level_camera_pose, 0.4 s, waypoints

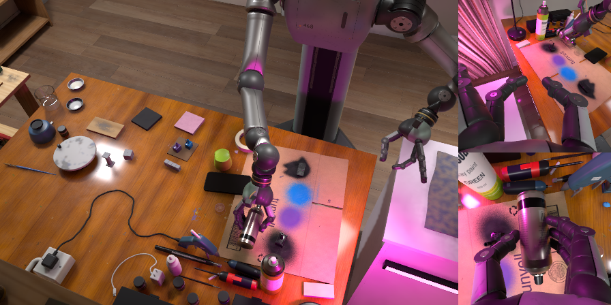R 12 1141 572, -20 84 -50, -93 0 37, 46, tips 0 -33 144, 23 26 147, 0 31 147, -23 29 147. L 430 997 696, -64 50 -59, -67 1 74, 24, tips 0 22 145, 23 -103 129, 0 -20 147, -23 -103 129. Camera 1217, -4 80 60, 100 5 0
R503785393480584450407500537046t500500500i500500500m500500500r500500500 L608749424436550441433501574024t500500500i500500500m500500500r500500500

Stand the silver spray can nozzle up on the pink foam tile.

R503777393481584449406500534031t500524493i500488497m500486497r500486497 L608749424436550441433501574025
